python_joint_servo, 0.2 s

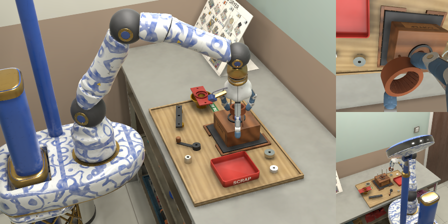R joints 34 23 17 94 11 61 -90, 529 -105 201, 13 24 -96, 38 88 28, 106, tips 0 -112 126, 32 16 149, -31 15 148. Torso joints 575. Base. Camera -11 -1308 1115, 20 80 -57, 96 -28 -6
arm.servo_j([0.594, 0.396, 0.295, 1.647, 0.189, 1.070, -1.573])
arm.gripper.move(0.106)
arm.move_thumb(0.000, -0.112, 0.126)
arm.move_index(0.032, 0.016, 0.149)
arm.move_middle(-0.031, 0.015, 0.148)
torso.move(0.575)
base.move(0.000, 0.000, 0.000)

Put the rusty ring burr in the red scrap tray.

arm.servo_j([0.661, 0.463, 0.287, 1.650, 0.155, 1.054, -1.745])
arm.gripper.move(0.091)
arm.move_index(0.023, 0.014, 0.147)
arm.move_middle(-0.022, 0.014, 0.146)
